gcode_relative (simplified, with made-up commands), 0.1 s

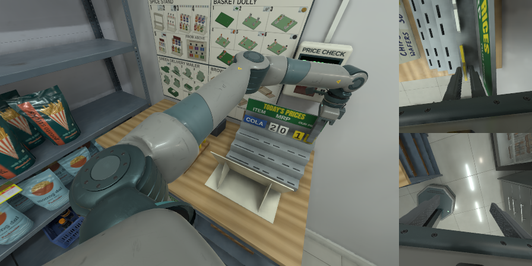R 457 -392 350, 0 0 -100, 0 -100 0, 128. L 772 229 185, 0 0 -100, 91 41 0, 18. Base. Head 57 41. Camera 102 70 640, 41 64 -65, 84 -54 0

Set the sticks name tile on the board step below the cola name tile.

T2 G91 G1 X-0.9 Y0.8 Z9.9
